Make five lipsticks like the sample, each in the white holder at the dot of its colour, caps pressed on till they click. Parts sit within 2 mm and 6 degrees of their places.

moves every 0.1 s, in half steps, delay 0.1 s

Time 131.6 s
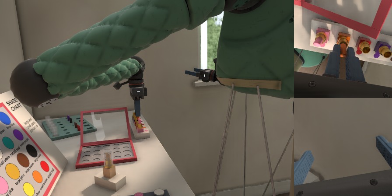C512 R560533617421483558559499580110e697467621 L483570510500600499482501598011e430512396

L500516498
L500516498
L500510498
L500502496
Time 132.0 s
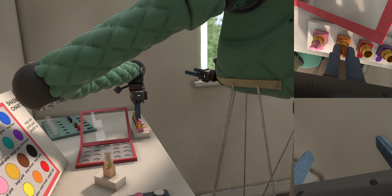C512 R560533617421483558559499580110e697467621 L483574511500600499482501598011e431514396

Le498494504
hold
L500498498
hold
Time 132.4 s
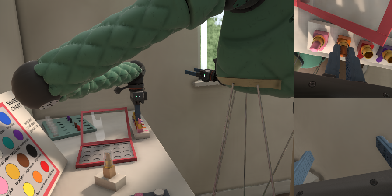C512 R560533617421483558559499580110e698467621 L483574510500600499482501598011e431514396

hold
hold
L500498500
hold
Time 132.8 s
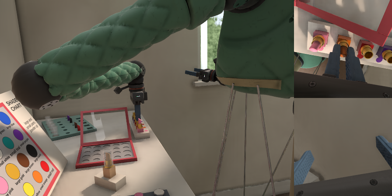C512 R560533617421483558559499580110e698467621 L483574511500600499482501598011e431514396

hold
hold
L500500496500500500512
hold
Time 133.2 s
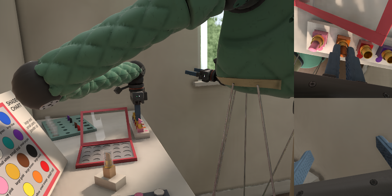C512 R560533617421483558559499580110e698467621 L483574511500600499482501598011e431514396

hold
L500498498
L500486498
L500468498
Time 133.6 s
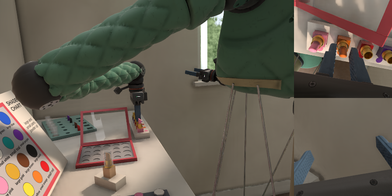C512 R560533617421483558559499580110e698467621 L483574511500600499482501598023e431514396

L498448498500508498500
L496428500501522494500
L489420509501532492500e478454513
L472420519501536492500e476448519
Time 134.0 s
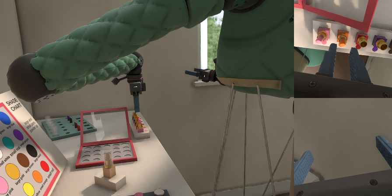C512 R560533617421483558559499580110e698467621 L482561511503600500493501600023e429509396

L454436529501536492500
L439454535499536492500
L429474534499534494500
L422492527499534494500
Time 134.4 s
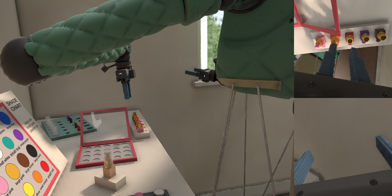C512 R560533617421483558560499580110e697467621 L470549518508600498521500598023e424499400

L419506516497534494500
L414514510497536494500
L415524504497536494500e497490512
L418528498497534494500e497490510
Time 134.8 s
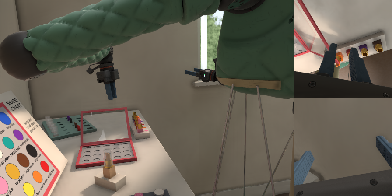C512 R560533616421483558559499580110e697467621 L452552522513599493546501589023e423496402

L420530494497534496500e498496514
L418534492497536496500e498498516
L418534492497536496500
L418534492497534496500
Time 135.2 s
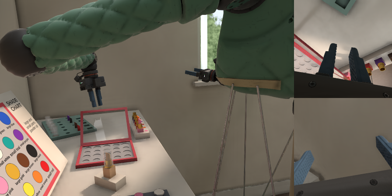C512 R560533617421483558560499580110e697467621 L434559522515598486568500573023e423494403

L423538491495534495500
L423542491494536497500
L436540494496528500500
L460534495498512500500
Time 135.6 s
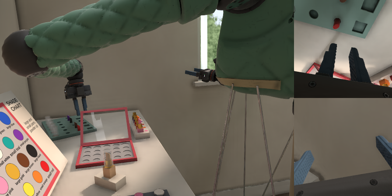C512 R560533617421483558560499580110e697467621 L416568520514597478585500553023e422495407

L478524495
L492508497
hold
hold
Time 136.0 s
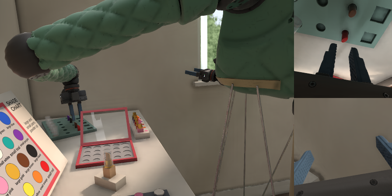C512 R560533616421483558559499580110e697466621 L412573520513596477586500550023e423496409

hold
L500520498e502506516
L502544498
L502546498
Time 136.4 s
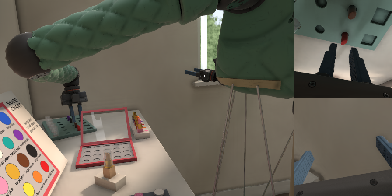C512 R560533617421483558560499580110e697467621 L412576520513597477586500550023e423496409

L500534496
L500520496
hold
hold
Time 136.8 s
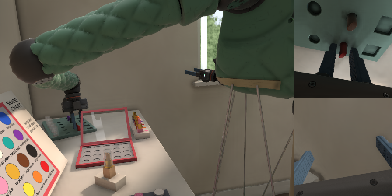C512 R560533617421483558560499580110e697467621 L413583520513596477586500550023e424500410

L500496498500500500485
hold
hold
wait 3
L500486496
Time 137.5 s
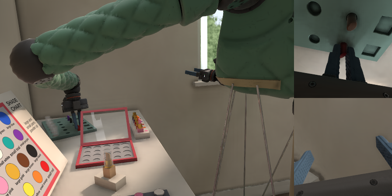C512 R560533617421483558559499580110e697467621 L413583520513596477586500550011e424500411

L500470496
L500450498
L500438498
L500444498
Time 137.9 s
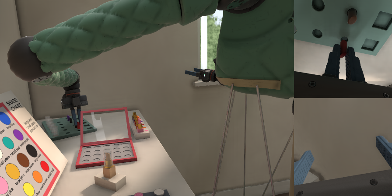C512 R560533617421483558559499580110e697467621 L412577520513597477586500550011e423498409

L500456498e493478509
L502476498e497488512
hold
hold
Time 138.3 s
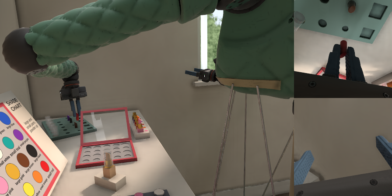C512 R560533617421483558560499580110e697467621 L412568520513597477586500550011e422493409

hold
L521494507500506500500
L544490515500512500500
L569486528500514502500
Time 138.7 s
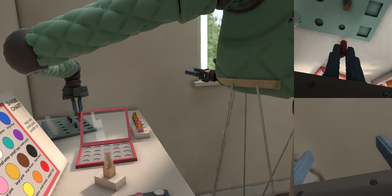C512 R560533616421483558560499580110e698467621 L416568521513596477588500548011e422493409

L588484537500512500500
L594484538500512500500e504506549
L598482538500514498500e504504551
L599482534500514498500
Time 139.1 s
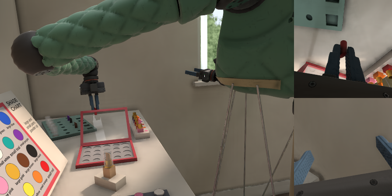C512 R560533617421483558560499580110e698467621 L435565530509597476592501539011e423495416

L599484528500512500500
L599482516500512500500
L602482502500512498500
L599482478500512498500e504506517
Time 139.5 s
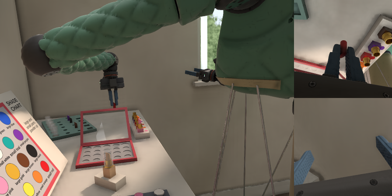C512 R560533617421483558559499580110e697467621 L457562535507596475596501529011e424496426

L592484457500514500500
L580490441500514500500
L568500436500512498500
L546514453
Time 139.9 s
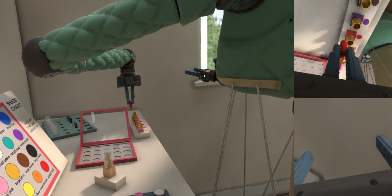C512 R560533616421483558559499580110e697467621 L476559526504597475598501519011e424498425

L523526475
L507518493
hold
L500498498
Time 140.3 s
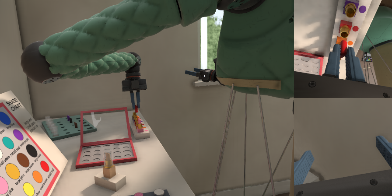C512 R560533617421483558560499580110e698467621 L481563522505597474598500518011e425501422

hold
hold
hold
L500510498
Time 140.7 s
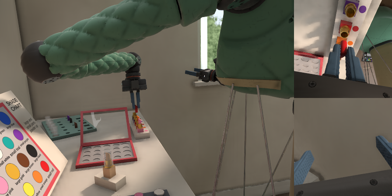C512 R560533616421483558559499580110e697467621 L481563521505597474598500518011e425501421

L500520498
L500522498
L500522498
L500520496
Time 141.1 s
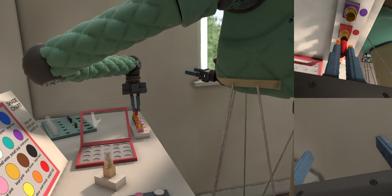C512 R560533617421483558559499580110e698467621 L481568522505597474598500518011e426503421

L500516496
L500516498e503502510
L500516498
L500508498
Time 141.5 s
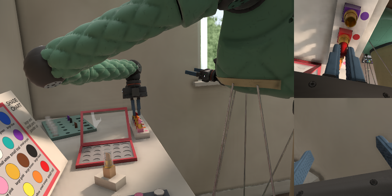C512 R560533616421483558559499580110e698467621 L481572522505597474598500518011e426504421

hold
hold
L500500498500500500514
L500500498500500500512
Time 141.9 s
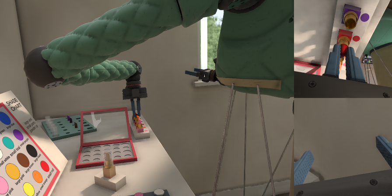C512 R560533617421483558559499580110e698467621 L481573522505597474598500518011e426505421

hold
hold
L500494496
L500476496
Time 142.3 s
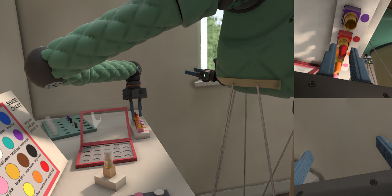C512 R560533617421483558560499580110e698467621 L481573522505596474598500518023e427505422

L498458498500498500500
L489450505502486500500
L478450512504472502500
L464462516506466503500
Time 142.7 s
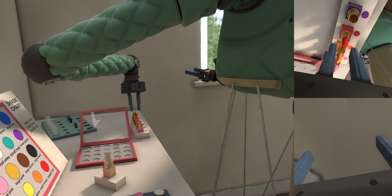C512 R560533617421483558559499580110e698467621 L479565522506597476597500525023e425502421

L451474522506464501500
L445484524504464500500
L445488526504464502500
L442488527505464505500e498494502
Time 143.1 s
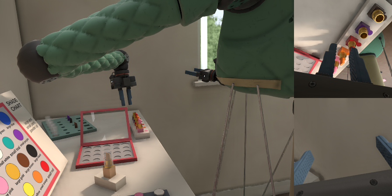C512 R560533616421483558559499580110e698467621 L468560528511598481586500551023e425501418

L443490525505464505500e498494504
L443492525504464502500e499498506
L443492525504466502500
L443494525503466504500
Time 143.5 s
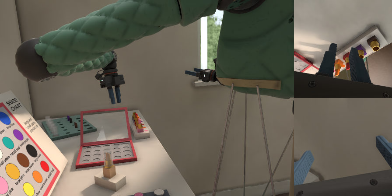C512 R560533617421483558560499580110e697467621 L455559534513598487569500572023e424499417

L443496525503464504500
L440496527503464504500
L440496527503464506500
L441498525503464506500e502500520
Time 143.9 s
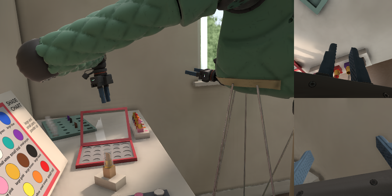C512 R560533617421483558560499580110e697467621 L442558541513599493547501588023e424500418

L441498523503466504500e500494520
L441500525503464504500e501498524
L441500525501464506500
L441502525501466506500
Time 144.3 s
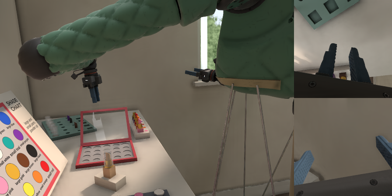C512 R560533617421483558560499580110e697467621 L429559547511599497521501598023e424499421

L441502525501466506500
L443504523501464506500
L441504525501464506500
L441506523501466506500
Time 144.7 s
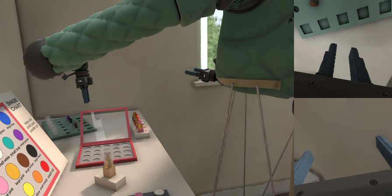C512 R560533617421483558560499580110e697467621 L415560553507600500494501600023e425499426

L441506523499466506500e507498543
L443506523499464506500e506494549
L443508523499464506500
L443514521499466506500
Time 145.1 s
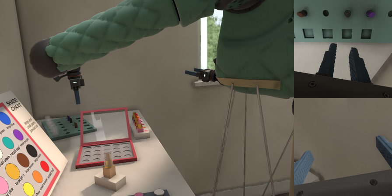C512 R560533617421483558560499580110e697467621 L402562558503600500467501594023e426499433

L445518522499468506500
L447524520500480504500
L453530519
L471534511
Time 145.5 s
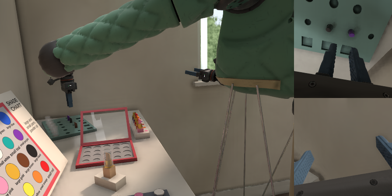C512 R560533617421483558560499580110e697467621 L389567564501600500449501586023e428500442

L483532504
L494520501
hold
hold
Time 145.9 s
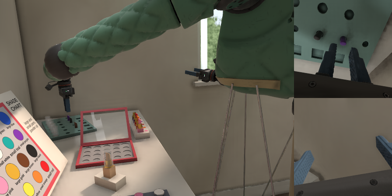C512 R560533617421483558560499580110e697466621 L386574565501600500450501586023e430502447

hold
L498520496e509506523
L498542496e513512528
L500546496
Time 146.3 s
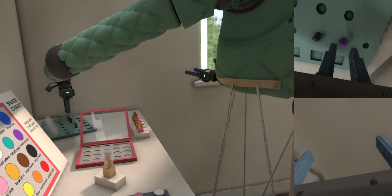C512 R560533616421483558560499580110e697466621 L386577565500600500450500586023e430502447

L502536498
L502520496
hold
L500496498
